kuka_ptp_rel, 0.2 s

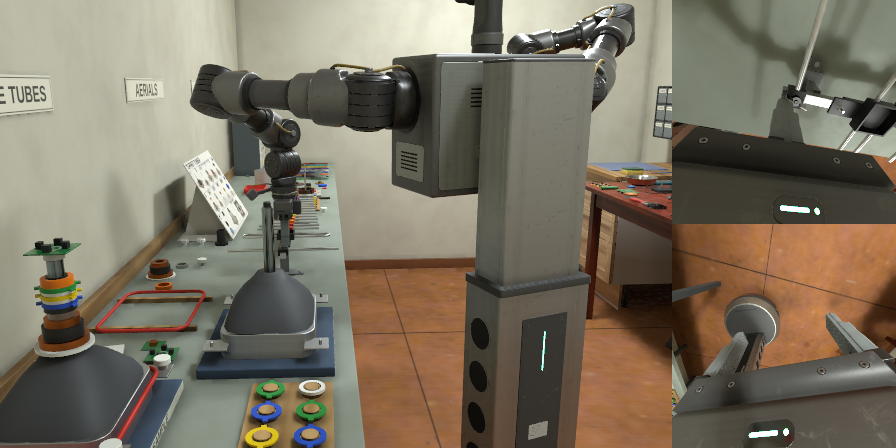R joints 137 52 -129 132 -73 20 156, 397 -357 314, 0 0 -100, 11 -99 1, 110. L joints 97 44 -122 111 -63 -4 45, 462 324 106, 0 0 -100, 94 -35 0, 0. Torso joints 755. Base. Camera -1028 754 516, 91 -35 -23, -36 -93 -2

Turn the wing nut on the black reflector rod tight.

R: PTP_REL {A1 0.10, A2 -0.14, A3 0.13, A4 0.28, A5 0.03, A6 0.06, A7 0.41}
L: PTP_REL {A1 0.16, A2 1.30, A3 -0.17, A4 -2.07, A5 0.14, A6 0.94, A7 -3.15}
